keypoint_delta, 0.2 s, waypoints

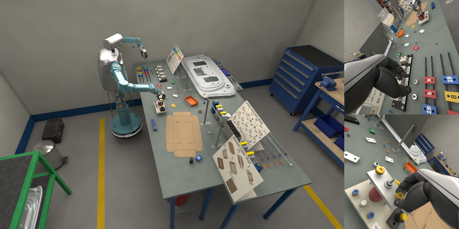R -120 1324 1634, -1 100 0, 86 1 50, 15, tips 13 32 123, 23 60 125, 6 64 125. L -377 1223 2425, 1 100 -1, -80 1 60, 28, tips 15 -25 125, 24 -68 126, 6 -68 125. Base. Camera 1466, 0 69 73, 100 0 0

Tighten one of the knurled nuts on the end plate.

R501499499514500509490500491t505525490i498491496m499486494 L500500500504500497497500502t500500500i500500500m500500500 B500500500
